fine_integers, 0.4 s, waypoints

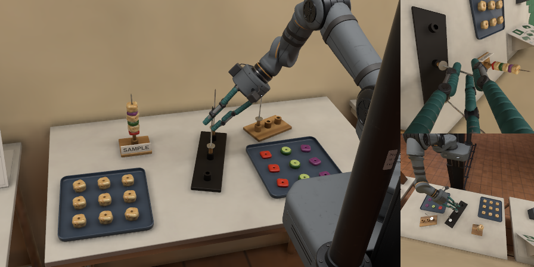R 629 207 153, 2 69 -72, -47 64 61, 26. Base. Camera -481 524 939, 79 -20 -58, -23 -97 2
62906,20657,15266,-6551,26640,10679,2585,0,0,0

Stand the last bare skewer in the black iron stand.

62863,19668,16054,-6524,26651,10649,2965,-4,0,0
